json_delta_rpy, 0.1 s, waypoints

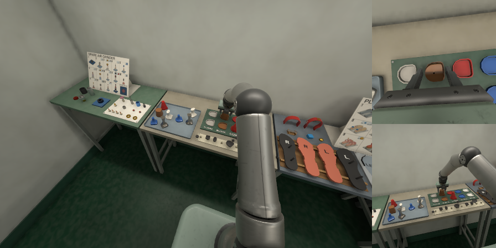R 745 137 54, 40 -2 -92, -3 -100 0, 58. Base. Camera 7 176 706, 63 22 -75, 33 -94 0

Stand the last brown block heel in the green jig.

{"arm": {"position": {"x": 0.0, "y": 0.0, "z": 7.1}, "rotation": {"roll": -0.1, "pitch": 0.1, "yaw": 0.0}}, "base": {"forward": 0.0, "left": -0.6, "turn_left": 0.0}}
